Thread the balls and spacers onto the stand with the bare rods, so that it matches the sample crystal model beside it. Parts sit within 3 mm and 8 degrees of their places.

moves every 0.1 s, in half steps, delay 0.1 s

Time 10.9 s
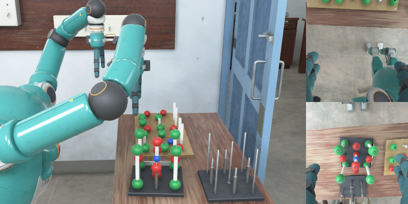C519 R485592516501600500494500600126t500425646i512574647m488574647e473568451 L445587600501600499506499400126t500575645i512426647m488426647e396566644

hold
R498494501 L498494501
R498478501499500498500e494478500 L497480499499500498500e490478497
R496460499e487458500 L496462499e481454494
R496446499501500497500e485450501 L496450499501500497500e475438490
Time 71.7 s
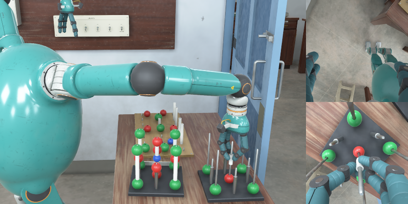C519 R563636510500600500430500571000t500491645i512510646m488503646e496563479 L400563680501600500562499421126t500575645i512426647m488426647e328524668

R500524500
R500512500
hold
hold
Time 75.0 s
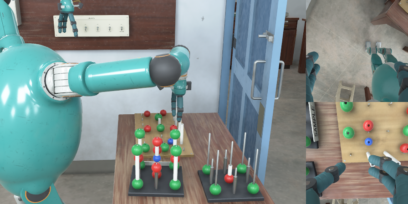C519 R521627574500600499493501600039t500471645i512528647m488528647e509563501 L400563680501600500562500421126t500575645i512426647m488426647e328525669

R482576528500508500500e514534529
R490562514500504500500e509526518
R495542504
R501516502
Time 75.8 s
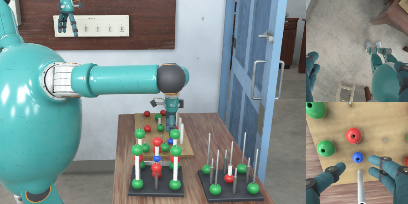C519 R517646581500600500501500600039t500471645i512528647m488528647e512571509 L399563680501600500562499421126t500575645i512426647m488426647e328524668

R500524500t500512500i500488500m500488500
R500544500i500488500m500488500
R500546500t500501500i500498500m500499500
R500536500t500505499i500496499m500496499
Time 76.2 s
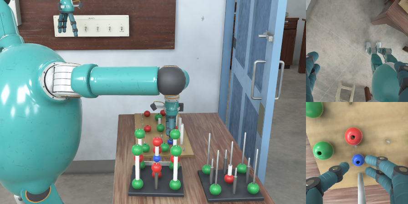C519 R517651581500600499501501600022t500480645i512520647m488519647e512574509 L399563680501600500562499421126t500575645i512426647m488426647e328524668

R500520500t500501500i500499500m500499500
Rt500506499i500495499m500495499
Rt500507498i500493498m500494498
R500502500t500509497i500492498m500493498
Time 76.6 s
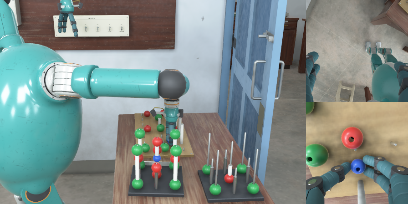C519 R517656581500600500501500600019t500482645i512518647m488518647e513576510 L399563680501600500562499421126t500575645i512426647m488426647e328524668

hold
hold
hold
R500498500
R500478500
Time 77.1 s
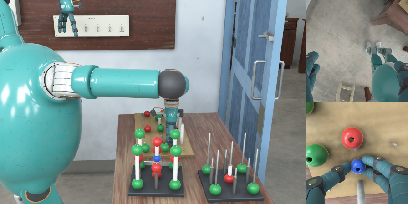C519 R517656581500600500501500600017t500482645i512517647m488517646e513576510 L399563680501600500562499421126t500575645i512426647m488426647e328524668

R500452500
R501422502
R501406497500502500500
R511404483500504500500
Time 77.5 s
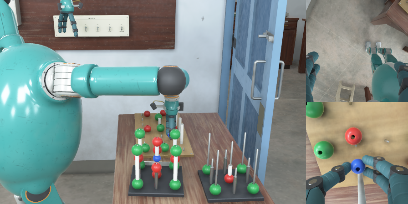C519 R517646581500600500501500600017t500482645i512517647m488517646e512572509 L400563680501600500562499421126t500575645i512426647m488426647e328524668

R523414464501508502500e482458462
R537432442501514502500e476462449
R546450426500518500500e471472442
R550458421500520500500
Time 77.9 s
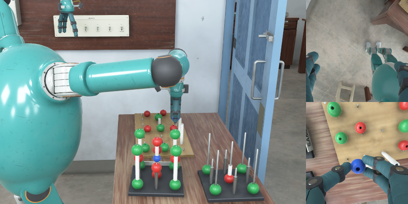C519 R522627574500600500507500600017t500482645i512517647m488517646e508563500 L400563680501600500562499421126t500575645i512426647m488426647e328525669

R552462418498520501500
R551466416498520501500
R551468416499520498500
R553474416499522498500
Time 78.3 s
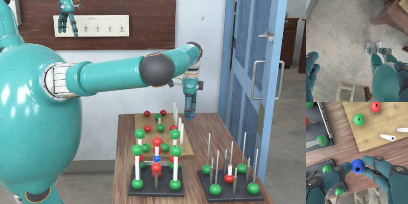C519 R533619556500600500522500597017t500482645i512517647m488517646e501559488 L399563680501600500562499421126t500575645i512426647m488426647e328525669

R552478414498522501500
R552484414498520501500
R554488413500520500500
R554494413499522498500
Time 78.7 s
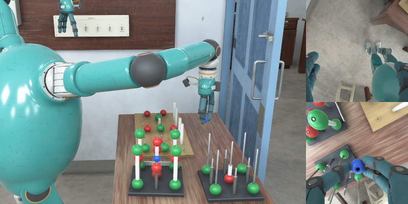C519 R545614537500600500538500593017t500482645i512517647m488517646e496557481 L399563680501600500562499421126t500575645i512426647m488426647e328525669

R554498413499522498500
R550500419497520499500
R544500427498518501500
R532500446500514500500
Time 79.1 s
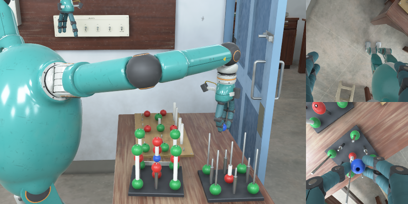C519 R556613518500600500552500585017t500482645i512517647m488517646e494558478 L399563680501600500562499421126t500575645i512426647m488426647e328525669

R520500467499508498500
R509500484
hold
hold
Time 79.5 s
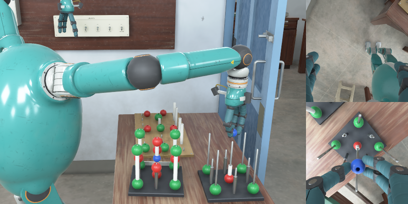C519 R562613510500600500558500581017t500482645i512517647m488517646e494558478 L399563680501600500562499421126t500575645i512426647m488426647e328525669

hold
R503512501
R503524501
R500530500
